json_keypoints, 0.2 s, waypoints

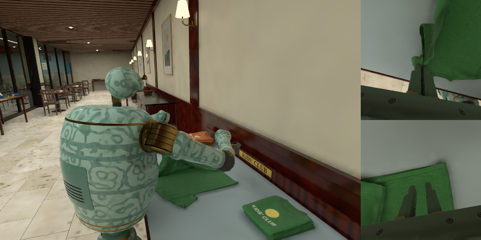R 616 -264 84, 20 -7 -98, -55 -83 -6, 18. L 479 105 172, 0 1 -100, -58 -81 -1, 2. Base. Camera -481 -711 659, 79 56 -23, 57 -82 -3
{"right": {"points": [591.7, -256.2, 201.3, 626.6, -248.1, 85.2, 605.4, -279.9, 82.9]}, "left": {"points": [479.4, 103.8, 292.1, 472.9, 96.3, 172.0, 486.0, 114.5, 172.3]}, "base": [0.0, 0.0, 0.000]}

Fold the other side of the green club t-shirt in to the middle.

{"left": {"points": [476.7, 99.0, 292.6, 470.4, 91.6, 172.5, 483.2, 109.3, 172.7]}, "base": [-0.1, -0.1, 0.000]}
